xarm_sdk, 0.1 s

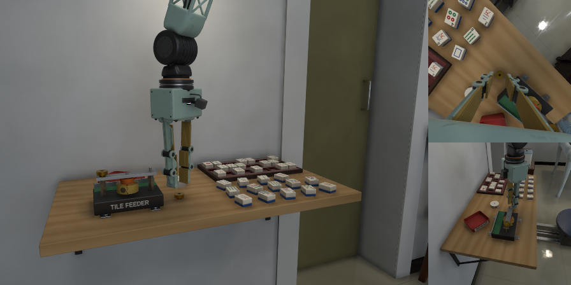R 705 475 64, 1 0 -100, -56 83 0, 38. Camera -105 684 312, 92 -36 -18, -36 -93 0
arm.set_servo_cartesian([704.8, 474.6, 63.9, -179.8, 0.3, -145.9])
arm.set_gripper_position(185)

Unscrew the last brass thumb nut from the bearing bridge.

arm.set_servo_cartesian([704.7, 474.6, 101.9, -180.2, 0.0, -164.9])
